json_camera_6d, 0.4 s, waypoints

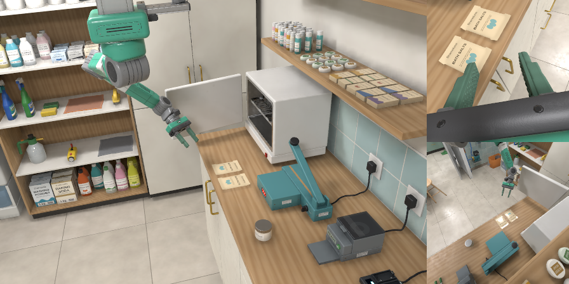R -102 1 1708, 63 76 -16, -66 41 -63, 53. Camera 992, -7 -87 -49
{"arm": {"position": [-0.102, 0.001, 1.708], "rotation": [0.415, -0.506, -0.756, -0.658, 0.406, -0.633], "gripper": 0.053}}

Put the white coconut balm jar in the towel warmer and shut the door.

{"arm": {"position": [-0.023, 0.041, 1.648], "rotation": [0.299, -0.500, -0.813, -0.792, 0.344, -0.504], "gripper": 0.062}}
